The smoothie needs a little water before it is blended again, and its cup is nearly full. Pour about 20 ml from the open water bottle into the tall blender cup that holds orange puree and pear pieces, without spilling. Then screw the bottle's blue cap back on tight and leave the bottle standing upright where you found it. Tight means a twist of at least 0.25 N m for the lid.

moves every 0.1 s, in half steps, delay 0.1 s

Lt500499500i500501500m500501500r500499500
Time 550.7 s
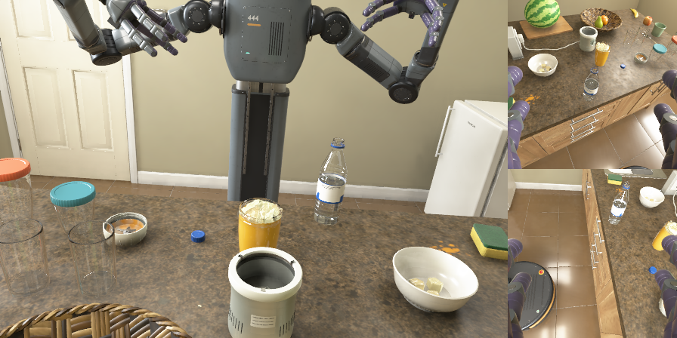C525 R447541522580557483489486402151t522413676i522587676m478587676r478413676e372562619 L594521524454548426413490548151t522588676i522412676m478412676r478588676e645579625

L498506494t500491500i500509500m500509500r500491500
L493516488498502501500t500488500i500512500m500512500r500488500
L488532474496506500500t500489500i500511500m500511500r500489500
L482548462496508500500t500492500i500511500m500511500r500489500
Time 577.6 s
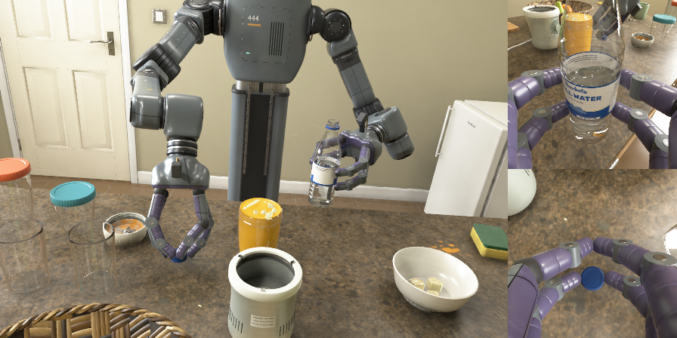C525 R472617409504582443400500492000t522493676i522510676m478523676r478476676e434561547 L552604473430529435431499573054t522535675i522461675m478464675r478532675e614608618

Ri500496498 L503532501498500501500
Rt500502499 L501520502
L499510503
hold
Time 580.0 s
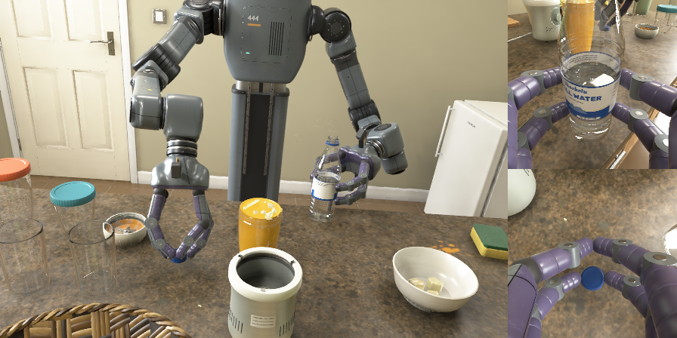C525 R472617409504582443400500492000t522493675i522509676m478523676r478476676e434561547 L553613473430528434431500572054t522535675i522461675m478465675r478532675e611610621

hold
hold
hold
Rt500502499i500497499
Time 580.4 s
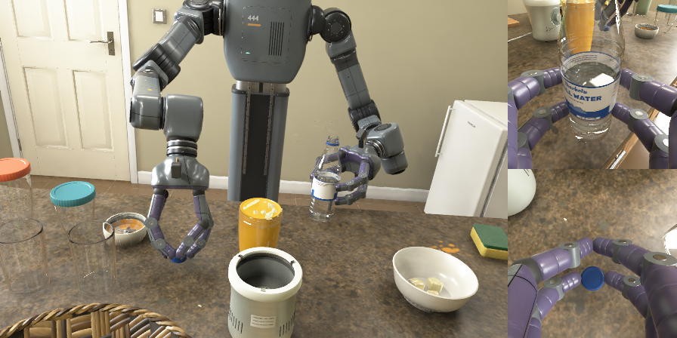C525 R472617409504582443400500492000t522493675i522509675m478523676r478476676e434561547 L553613473430528434431500572054t522535675i522461675m478465675r478532675e611610621

hold
hold
hold
hold
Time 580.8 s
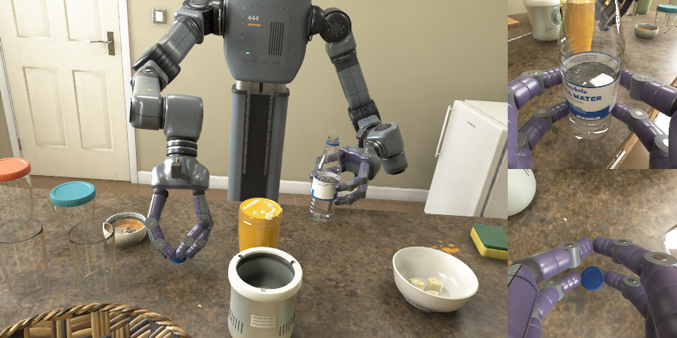C525 R472617409504582443400500492000t522493675i522509675m478523676r478476676e434561547 L553613473430528434431500572054t522535675i522461675m478465675r478532675e611610621

hold
hold
hold
hold
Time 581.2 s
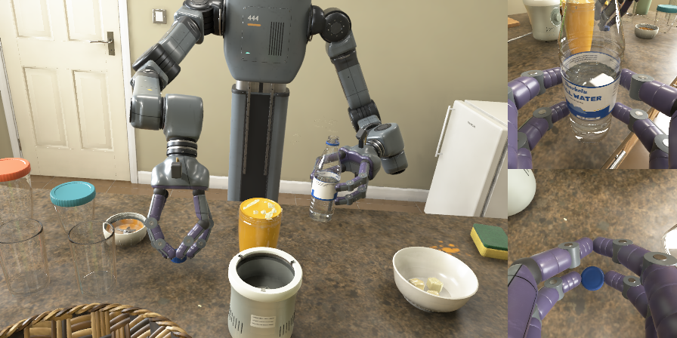C525 R472617409504582443400500492000t522493675i522509675m478523676r478476676e434561547 L553613473430528434431500572054t522535675i522461675m478465675r478532675e611610621

hold
hold
hold
hold
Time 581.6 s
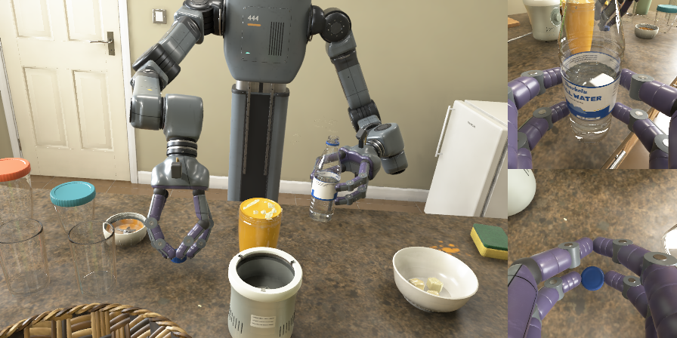C525 R472617409504582443400500492000t522493675i522509675m478523676r478476676e434561547 L553613473430528434431500572054t522535675i522461675m478465675r478532675e611610621

hold
hold
hold
hold
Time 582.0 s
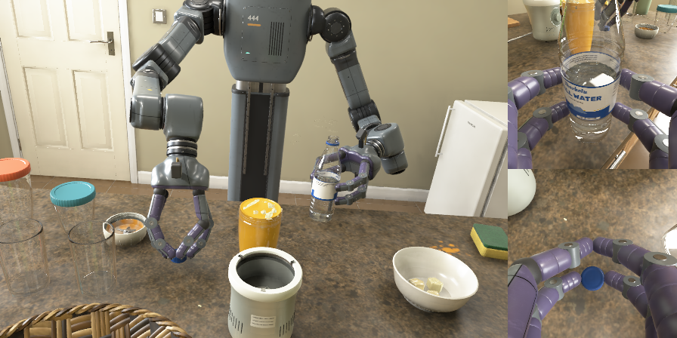C525 R472617409504582443400500492000t522493675i522509675m478523676r478476676e434561547 L553613473430528434431500572054t522535675i522461675m478465675r478532675e611610621

hold
hold
hold
hold
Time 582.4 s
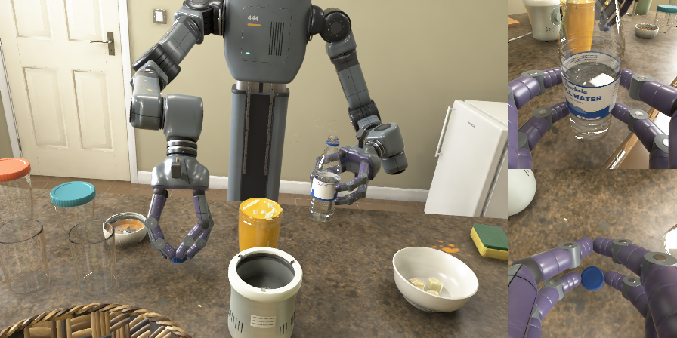C525 R472617409504582443400500492000t522493675i522509675m478523676r478476676e434561547 L553613473430528434431500572054t522535675i522461675m478465675r478532675e611610621

hold
R499496503
R501486508500498500500
R501472519500494500500
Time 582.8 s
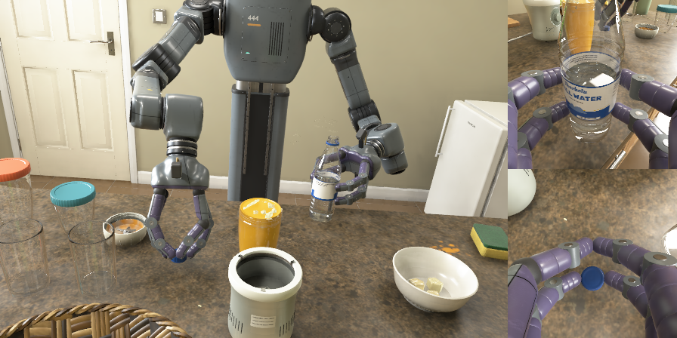C525 R472617409504582443400500492000t522493675i522509675m478523676r478476676e433561548 L553613473430528434431500572054t522535675i522461675m478465675r478532675e611610621

R503454531500490500500
R504438539499486498500
R507422548500482500500
R512414555502480499500
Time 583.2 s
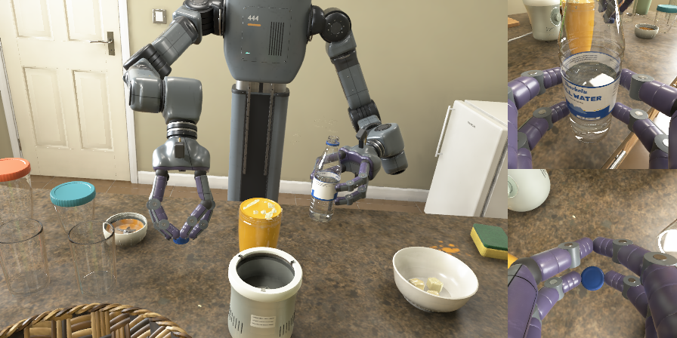C525 R473606416509581443401500484000t522493675i522509675m478523676r478476676e422562552 L553613473430528434431500573054t522535675i522461675m478465675r478532675e611610621

R528414558502476499500
R543422557502474499500
R556428554502472499500e491496504
R566434552502470499500
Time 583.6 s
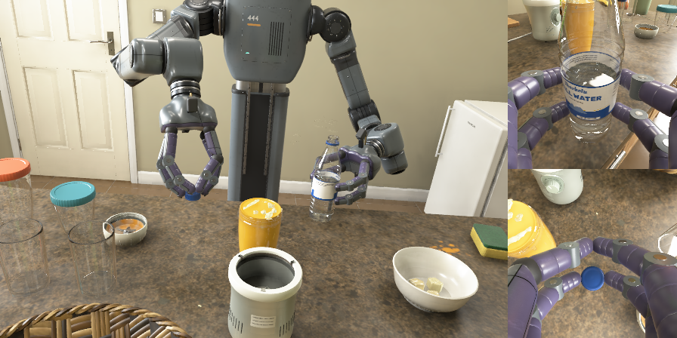C525 R480588429519581445406499467000t522493675i522509675m478523676r478476676e416561554 L553613473430528434431500573054t522535675i522461675m478465675r478532675e611610621

R571438553502468499500
R573438552502468499500
R575442551502468499500i500497499
R578446550500468500500
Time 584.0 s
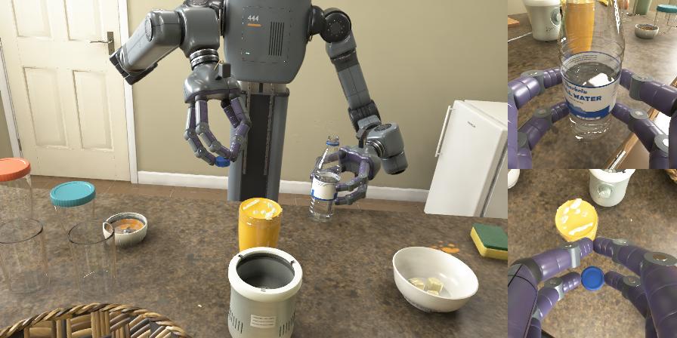C525 R493577439530582450414500448000t522493675i522509675m478523676r478476676e416559553 L553613473430528434431500573054t522535675i522461675m478465675r478532675e611610621

R585458545500468500500
R592472540502468499500
R599484536502470499500e552498479
R601492531500472500500e555502482
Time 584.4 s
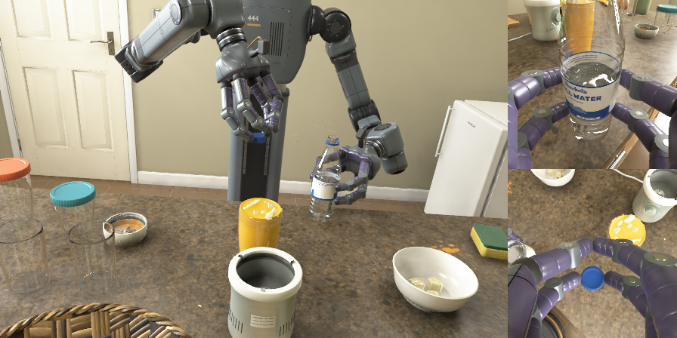C525 R515567450542582460431500428000t522493675i522509675m478523676r478476676e425556549 L553613473430528434431500572054t522535675i522461675m478465675r478532675e611610621

R602498528500472500500e559498480
R602498528500470500500e559494482
R600498529500472500500e563496485
R599498529499472498500e563490485
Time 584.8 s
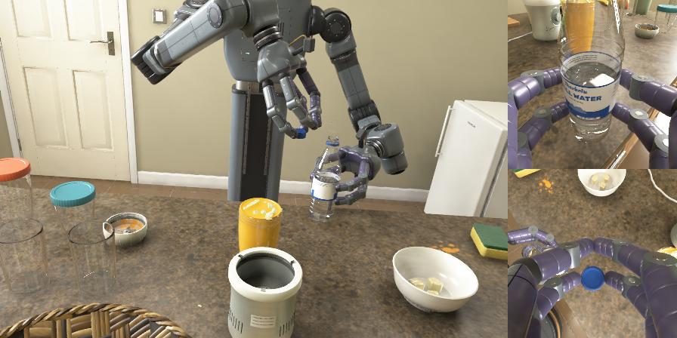C525 R534567456548582469446500416000t522493675i522509675m478523676r478476676e435556545 L553613473430528434431500572054t522535675i522461675m478465675r478532675e611610621

R591498526499474498500e558490489
R577498523499478498500e554490490
R558498517500484500500e542494497
R538498511500490500500
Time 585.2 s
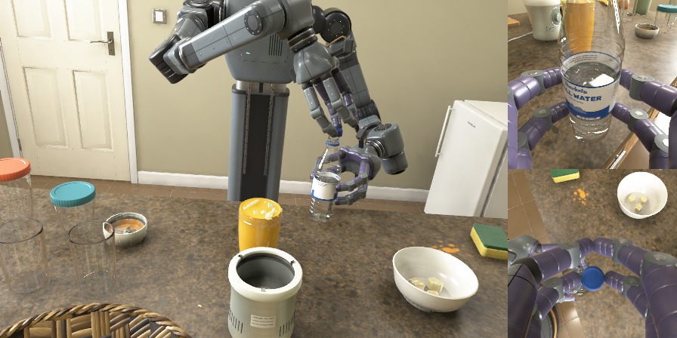C525 R556566462554582480465500406000t522493675i522509675m478523676r478476676e451553542 L553613473430528434431500572054t522535675i522461675m478465675r478532675e611610621

R517500506
hold
R498500501
hold
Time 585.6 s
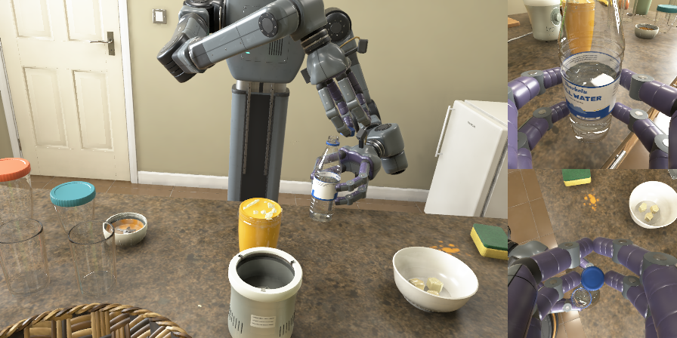C525 R560566463554582482467500405000t522493675i522509675m478523676r478476676e452553542 L553613473430528434431500572054t522535675i522461675m478465675r478532675e611609621

hold
hold
hold
hold
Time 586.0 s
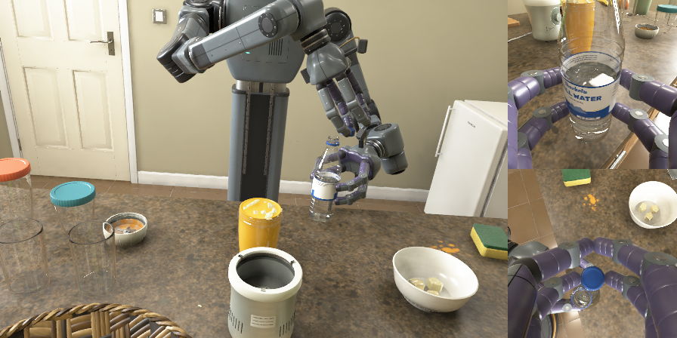C525 R560566463554582482467500405000t522493675i522509675m478523676r478476676e452553542 L553613473430528434431500572054t522535675i522461675m478465675r478532675e611609621

hold
hold
hold
hold
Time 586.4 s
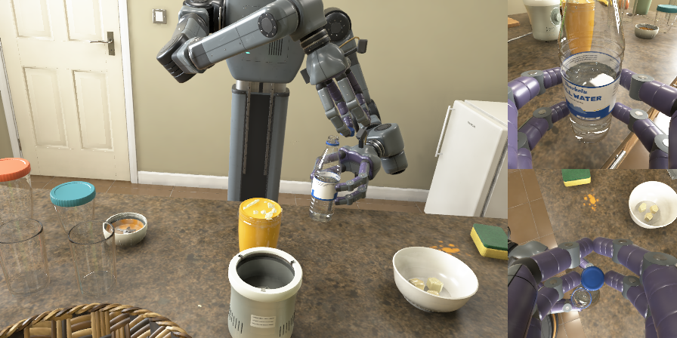C525 R560566463554582481467500405000t522493675i522509675m478523676r478476676e452553542 L553613473430528434431500572054t522535675i522461675m478465675r478532675e611609621

hold
hold
hold
hold
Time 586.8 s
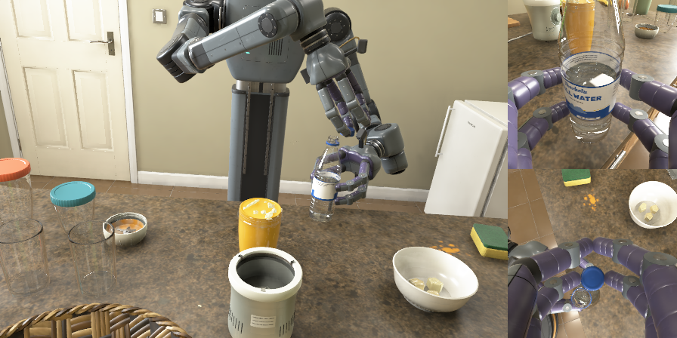C525 R560566463554582481467500405000t522493675i522509675m478523676r478476676e452553542 L553613473430528434431500572054t522535675i522461675m478465675r478532675e611609621

hold
hold
hold
hold
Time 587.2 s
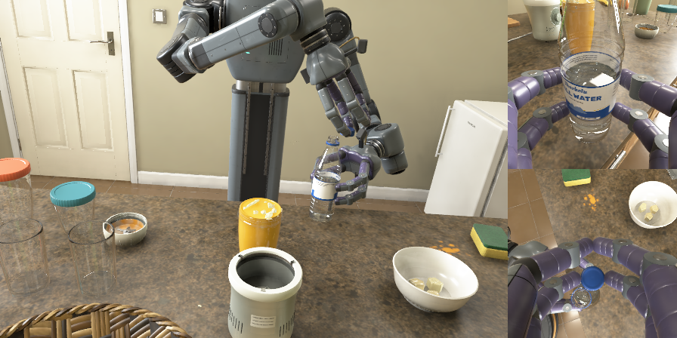C525 R560566463554582481467500405000t522493675i522509675m478523676r478476676e452553542 L553613473430528434431500572054t522535675i522461675m478465675r478532675e611609621

hold
hold
hold
hold
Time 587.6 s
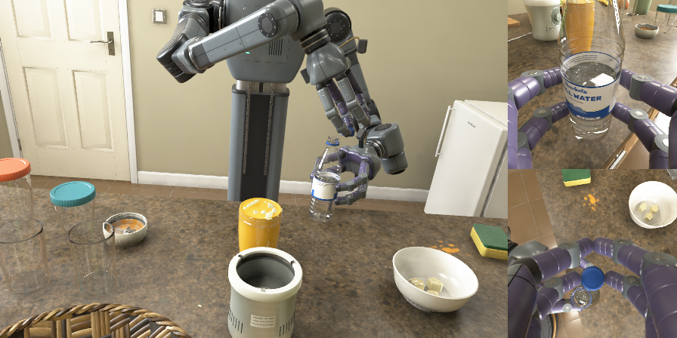C525 R560566463554582481467500405000t522493675i522509675m478523676r478476676e452553542 L553613473430528434431500572054t522535675i522461675m478465675r478532675e611609621

hold
hold
hold
hold
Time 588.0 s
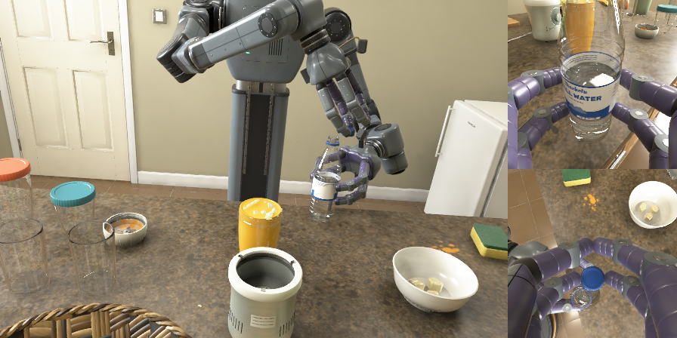C525 R560566463554582481467500405000t522493675i522509675m478523676r478476676e452553542 L553613473430528434431500572054t522535675i522461675m478465675r478532675e611609621

hold
hold
hold
hold
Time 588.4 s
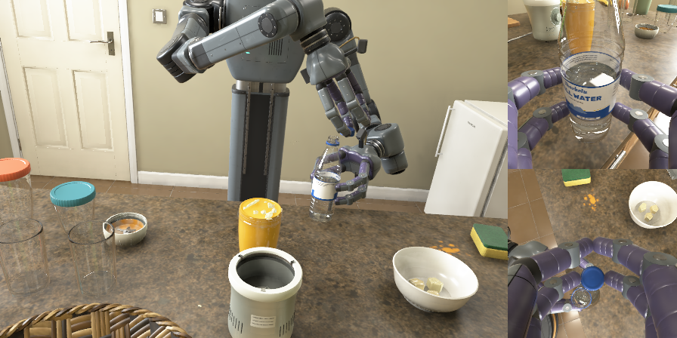C525 R560566463554582481467500405000t522493675i522509675m478523676r478476676e452553542 L553613473430528434431500572054t522535675i522461675m478465675r478532675e611609621

hold
hold
hold
hold
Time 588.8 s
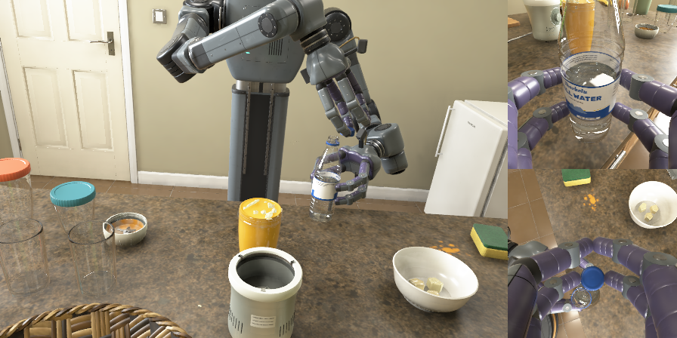C525 R560566463554582481467500405000t522493675i522509675m478523676r478476676e452553542 L553613473430528434431500572054t522535675i522461675m478465675r478532675e611609621

R490502512
R481506524
R476510528
R476510528
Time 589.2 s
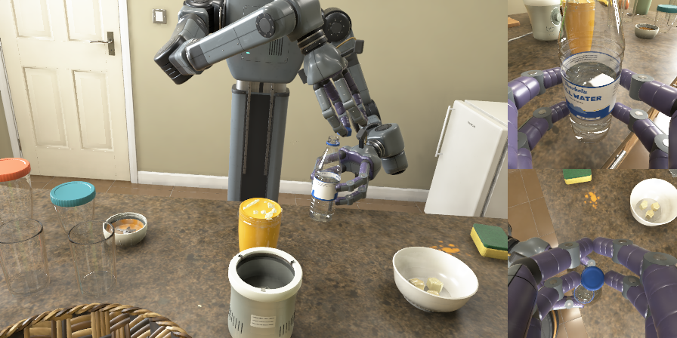C525 R558567465554582481467500406000t522493675i522509675m478523676r478476676e449555543 L553613473430528434431500572054t522535675i522461675m478465675r478532675e611609621

R482510522
R492510512500498500500
R498510505
R499512503
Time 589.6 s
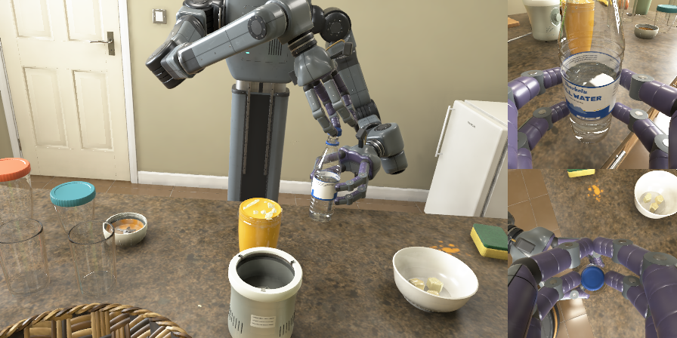C525 R554570470554582481468500405000t522493675i522509675m478523676r478476676e444559545 L553613473430528434431500572054t522535675i522461675m478465675r478532675e611609621

R499510503
R498510501
R500510500
R500510500
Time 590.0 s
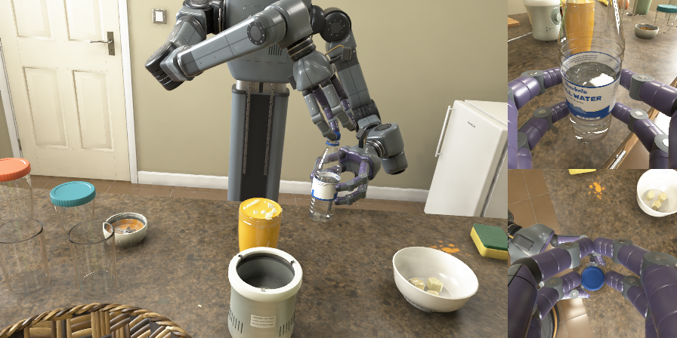C525 R554572470554582481468500405000t522493675i522509675m478523676r478476676e443560545 L553613473430528434431500572054t522535675i522461675m478465675r478532675e611609621

hold
hold
hold
hold
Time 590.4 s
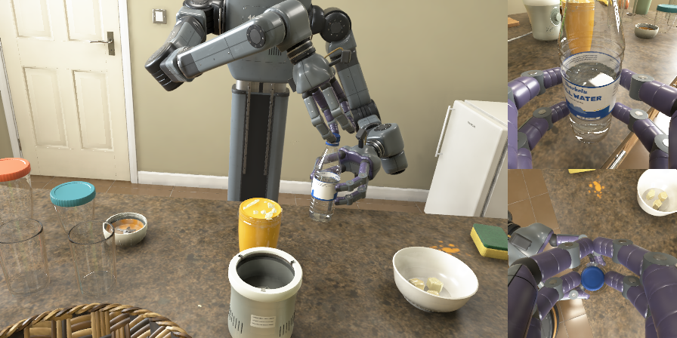C525 R554573470554582481468500405000t522493675i522509675m478523675r478476676e443560545 L553613473430528434431500572054t522535675i522461675m478464675r478532675e611609621

hold
R501502502
hold
hold
